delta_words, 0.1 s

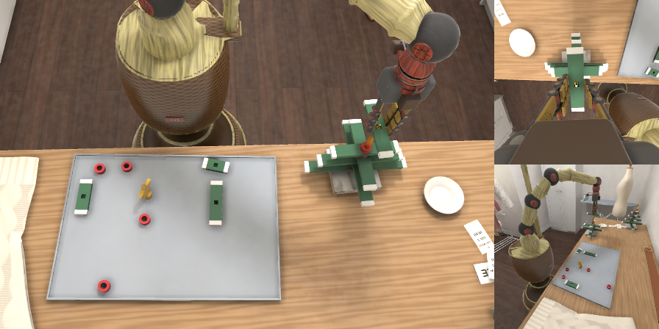R 334 821 498, 0 100 -1, -99 0 -12, 31. Base. Camera 1080, 3 90 43, 100 -4 0

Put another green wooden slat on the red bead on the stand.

R left 1 down 12 near 1 tipaway 0 close 31 B500500500
